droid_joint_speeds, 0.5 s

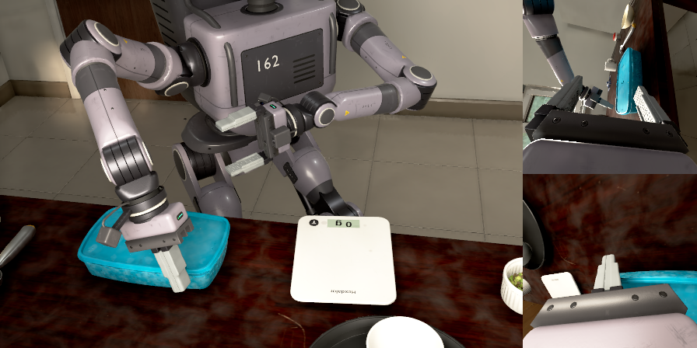R joints -43 138 11 67 -30 52 35, 566 -475 70, 36 10 -93, -67 -66 -33, 0. L joints 73 -1 -80 92 78 -15 86, 350 -263 132, -2 -100 -8, -1 8 -100, 94. Torso joints 157. Camera 1223 -669 705, -73 40 -55, 52 85 -7

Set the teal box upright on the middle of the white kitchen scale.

[-0.28, 0.06, 0.23, -0.22, -0.06, 0.45, -0.04, 1.00, 0.00, 0.00, 0.00, 0.00, 0.00, 0.00, -0.01, 0.00, 0.002]
